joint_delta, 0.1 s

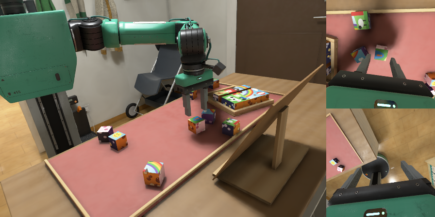R joints 116 45 -90 107 -67 102 -115, 515 -199 330, 0 0 -100, 0 -100 0, 110. L joints 72 70 -73 105 84 -92 37, 541 435 86, 0 1 -100, 6 -100 -1, 54. Torso joints 587. Base. Camera 1077 73 385, -83 38 -41, 46 88 -11

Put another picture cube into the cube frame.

L499500500499499501500500 B500500500
